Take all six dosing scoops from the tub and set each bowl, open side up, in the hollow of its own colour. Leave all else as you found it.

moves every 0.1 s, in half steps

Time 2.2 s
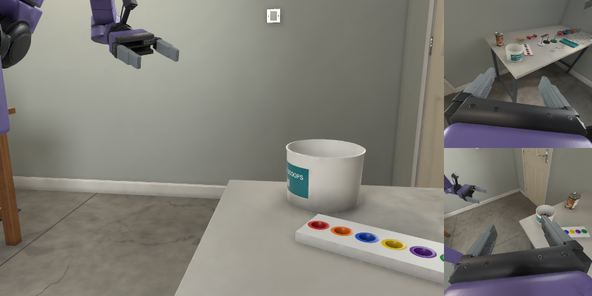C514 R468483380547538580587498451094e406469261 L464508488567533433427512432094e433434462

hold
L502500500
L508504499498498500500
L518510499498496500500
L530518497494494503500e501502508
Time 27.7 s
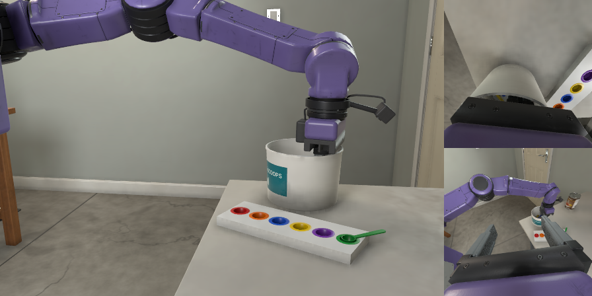C514 R468483380547538580587498451094e406469261 L542563418500600500458500409000e468485451

L493502505
L489502508
L486502511
L486502511
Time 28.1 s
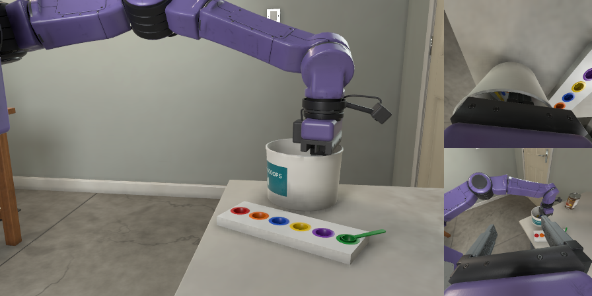C514 R468483380547538580587498451094e406469261 L541563418500600500458500409000e468484453

L487500508
L493494505
L496488503500498500500
L498486498496484499500
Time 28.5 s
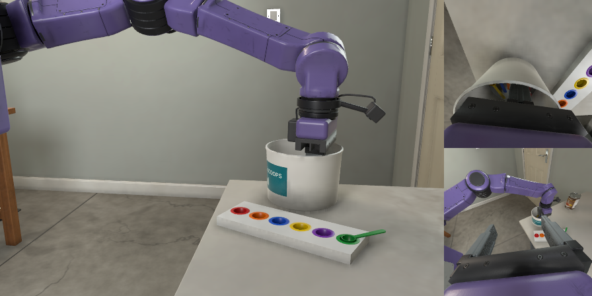C514 R468483380547538580587498451094e406469261 L539563420500600500458500409000e467482455

L497488496494470499527
L497492494492458499500
L497494494492456501500e497492507
L497496494494468501500
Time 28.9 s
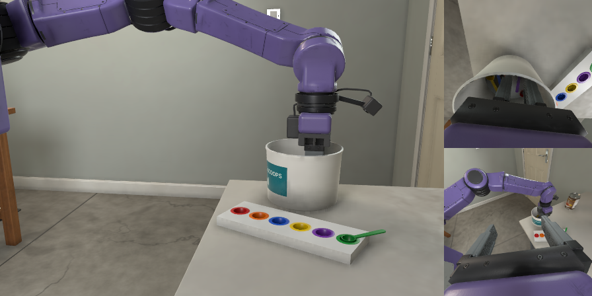C514 R468483380547538580587498451094e406469261 L538561419501600497473497404027e467481457

L497498496496482501500
hold
hold
hold
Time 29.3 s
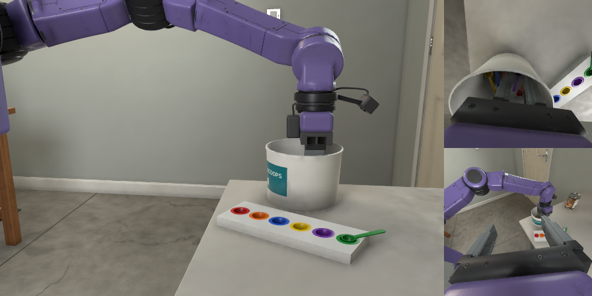C514 R468483380547538580587498451094e406469261 L538561418501600495484495401027e466480458

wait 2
L502504500500502500500
L502510500
L502516498502502500500
L502518498
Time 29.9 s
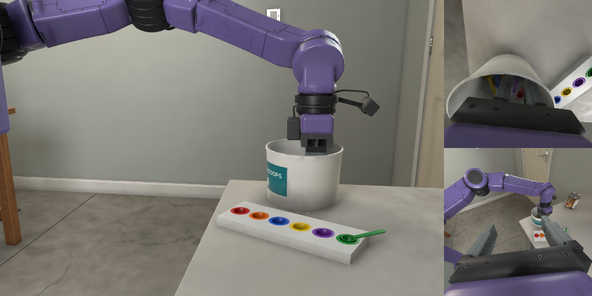C514 R468483380547538580587498451094e406469261 L538562418501600495483495402027e467481457

L500514498
L500510500
hold
hold
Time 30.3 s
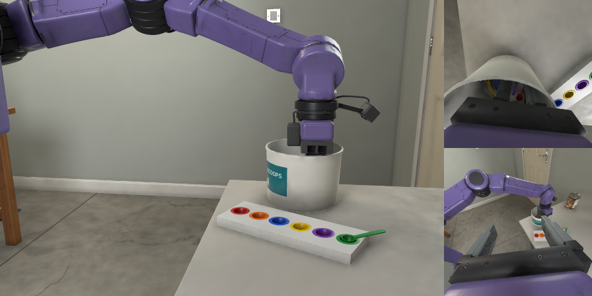C514 R468483380547538580587498451094e406469261 L538564418501600495483496402027e467482457

hold
L500500500500500500497
L500500500500500500496
L500500500500500500497
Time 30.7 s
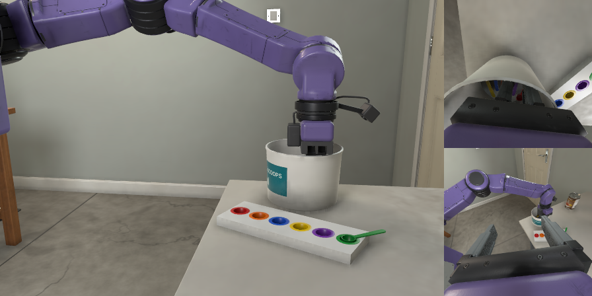C514 R468483380547538580587498451094e406469261 L538564418501600495483496402023e467482457

hold
L500500500500500500497
hold
L500500500500500500497
hold
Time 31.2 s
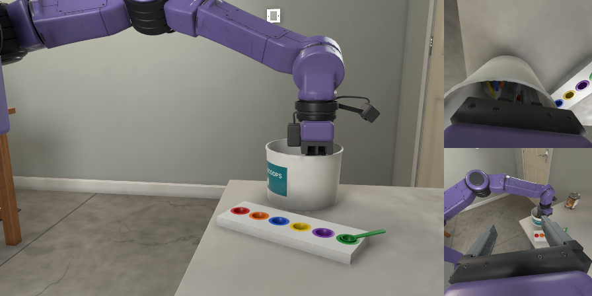C514 R468483380547538580587498451094e406469261 L538564418501600495483496402017e467482457

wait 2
L500484500
L500466500
L500432500
L500406500
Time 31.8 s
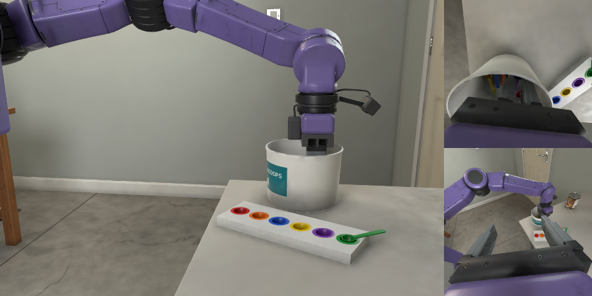C514 R468483380547538580587498451094e406469261 L538560418501600495483496402017e466480457

L499386496500496500500
L498382488500490502500
L493394461499466504500
L488418429497440507500
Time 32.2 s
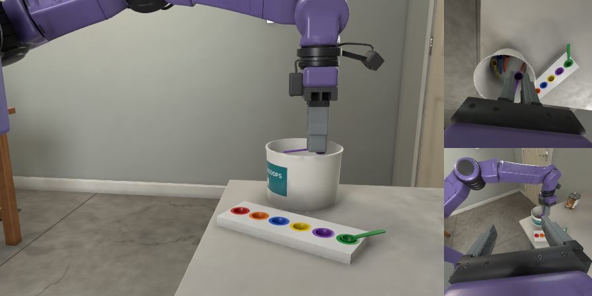C514 R468483380547538580587498451094e406469261 L538543417501600495486496401017e464471456

L484464393495408509500
L480510370494388513500
L480552357494378515500
L480574361494382515500e508554403
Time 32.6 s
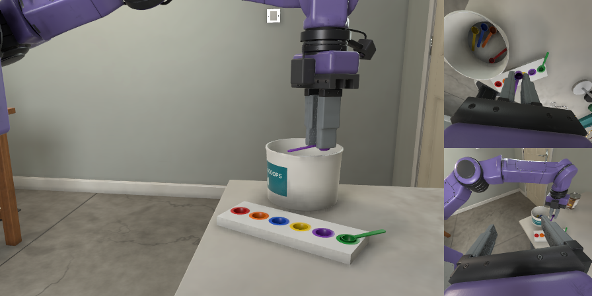C514 R468483380547538580587498450094e406469261 L536538400499600492537493407017e465473444

L483574387496402513500
L486560417497428509500
L492536455499460504500
hold
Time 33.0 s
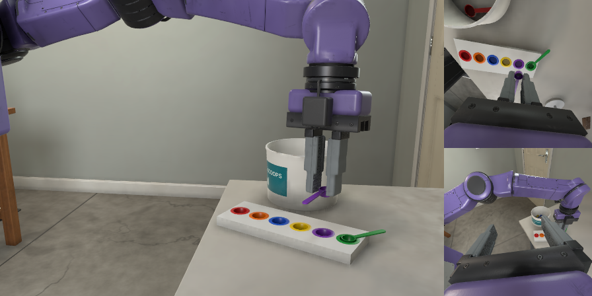C514 R468483380547538580587498450094e406469261 L533550381497599489581496442017e465480432

hold
hold
L500500500500500500500
hold
hold
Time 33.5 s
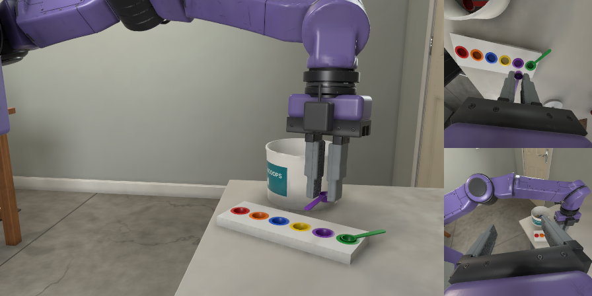C514 R468483380547538580587498451094e406470261 L533550380497599489582496443017e465481432

hold
L500524500
L500546500500498500500
L500560500
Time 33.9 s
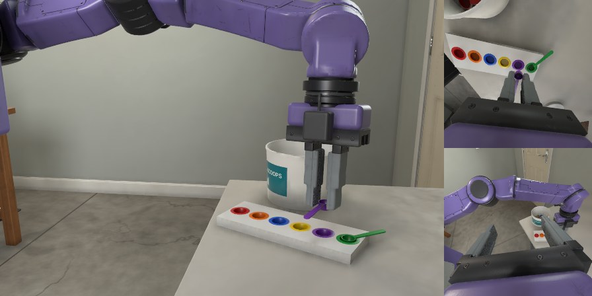C514 R468483380547538580587498451094e406470261 L533553380497599489582496443017e466483432

L500554500
L500540500
L500528500
L500520500
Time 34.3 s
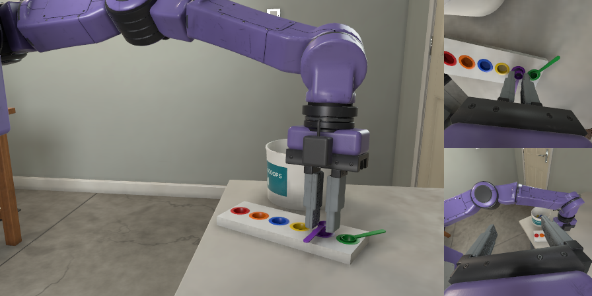C514 R468483380547538580587498450094e406470261 L533561380497599489583496444017e466487431

L500514500
hold
L500502500500500500506
hold
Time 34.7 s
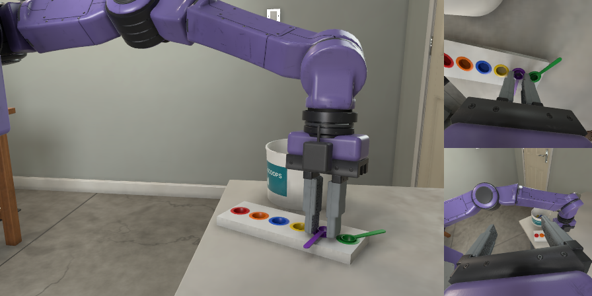C514 R468483380547538580587498451094e406470261 L533563380497599489583496444023e466488431

hold
hold
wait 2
L500484500
L500464502500502500497
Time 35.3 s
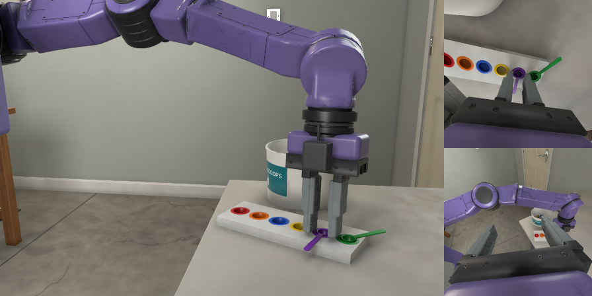C514 R468483380547538580587498451094e406470261 L533562380497599489583496444022e466488431

L505432515500510498500
L508410533502522498497
L518398568503542495500
L523404600505564493497
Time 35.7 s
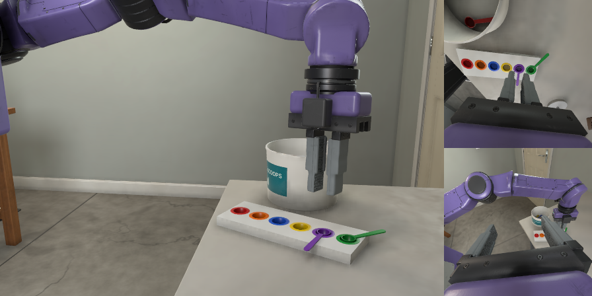C514 R468483380547538580587498451094e406470261 L534550385497599490576495436017e466480435

L533428632507584491500
L538454652509598490497
L538480654509600492500
L536492642509594494497
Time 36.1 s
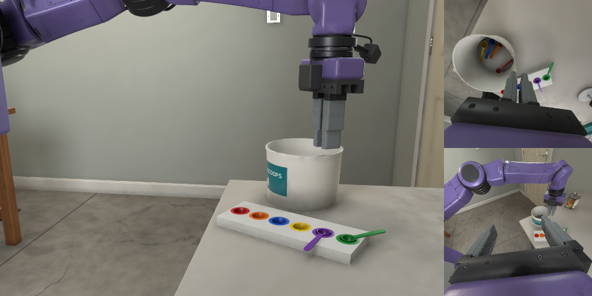C514 R468483380547538580587498451094e406470261 L541540411499600496528496404006e465474446

L527498611508574497500
L520500580508554497497
L512500545504530499500
L505500519502514500500
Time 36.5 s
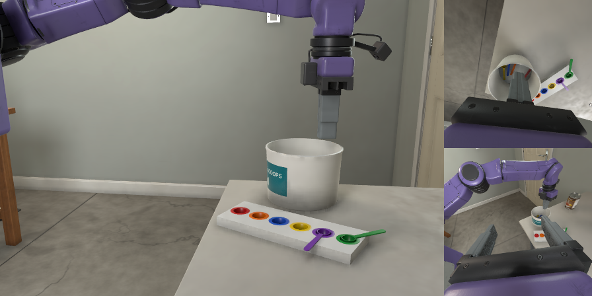C514 R468483380547538580587498451094e406470261 L544540424500600499498499400000e466475452

hold
hold
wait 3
L500514500
L500532500
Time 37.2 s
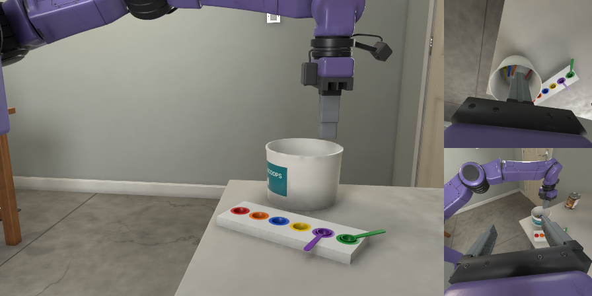C514 R468483380547538580587498451094e406470261 L544540424500600500498500400000e466475452

L500558502500502500500
L500576502
L500584502
L500582500500502500500e507536495
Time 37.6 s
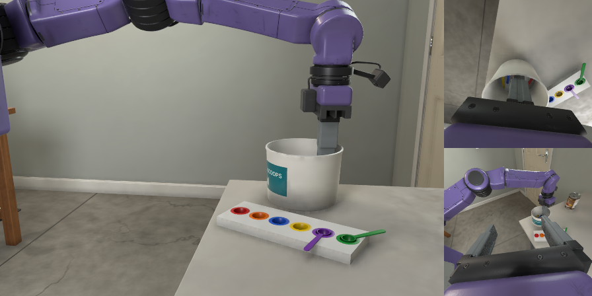C514 R468483380547538580587498451094e406470261 L544553424500600500497500400000e467480453

L500570500
L500554498
L500538500
L500526500
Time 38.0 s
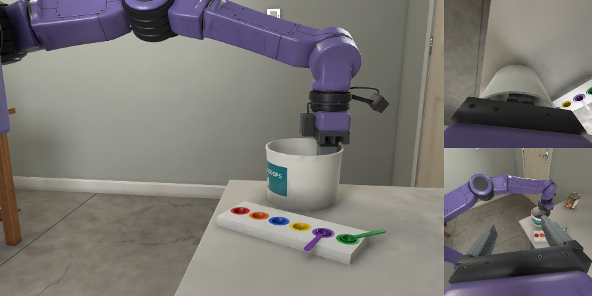C514 R468483380547538580587498451094e406469261 L544562424500600500496500400000e468485452

L500516500
L500512498
L497508496
L493504493
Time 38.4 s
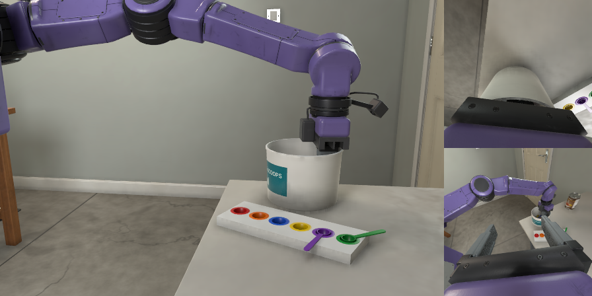C514 R468483380547538580587498451094e406469261 L544563424500600500496500400000e468487451

L486502488
L481502485500500500500
L481502485
L484502489
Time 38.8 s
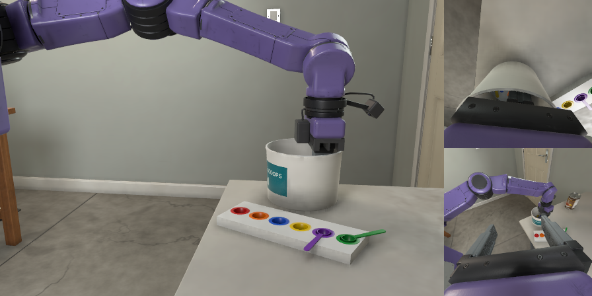C514 R468483380547538580587498451094e406469261 L542563422500600500496500400000e468484453

L491494493
L495488497500502498500
L502486502498510490500
L503490504497518480527
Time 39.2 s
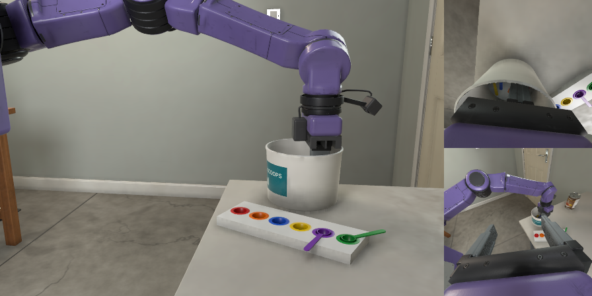C514 R468483380547538580587498451094e406469261 L541562421503600499493500400001e467482455

L503494506496524474500
L503496504495526472500
L502496502497520480500
L502498500
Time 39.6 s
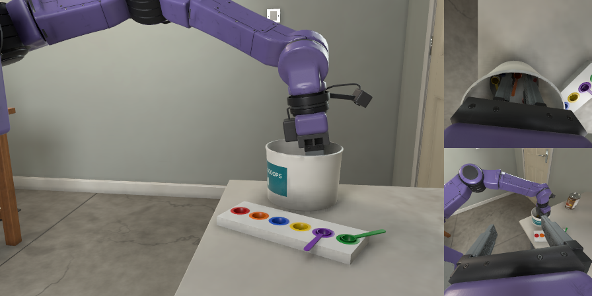C514 R468483380547538580587498451094e406469261 L541561422516599496480499402027e465477463

hold
hold
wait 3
L500504502500504498500
L500508502501508496500
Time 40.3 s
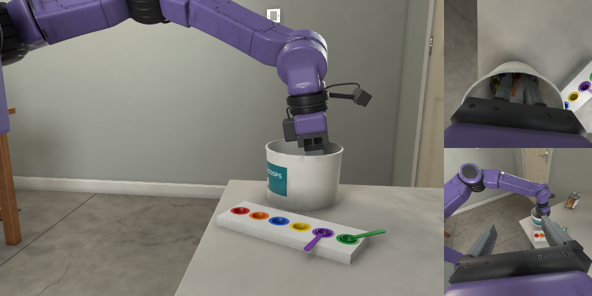C514 R468483380547538580587498451094e406469261 L542561422517598496479499402027e465477463

L500514502
L502516502
L502516502
L502512500
